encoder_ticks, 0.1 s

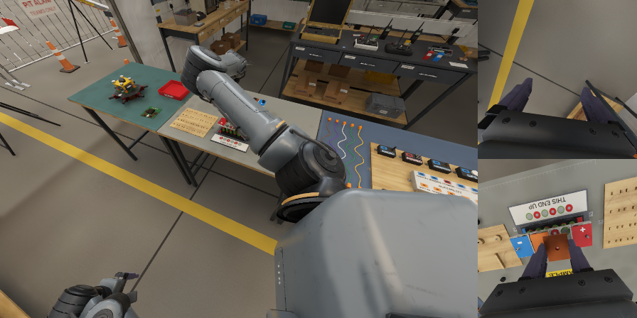R joints 109 36 106 78 66 21 -95, 260 -743 132, -1 0 -100, 94 -35 -1, 43. L joints 28 -8 -29 79 22 -108 8, 534 30 20, 0 0 -100, 0 100 0, 94. Torso joints 443. Base. Head -85 55. Camera 166 -72 715, 5 -57 -82, -100 -8 0
3285,2454,3254,2933,2802,2284,963,43,2363,1955,1719,2945,2296,819,2145,94,443,0,0,2048,1077,2677

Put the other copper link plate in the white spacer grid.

3267,2468,3279,2905,2791,2276,968,33,2363,1955,1718,2944,2296,819,2145,94,443,0,0,2048,1078,2676
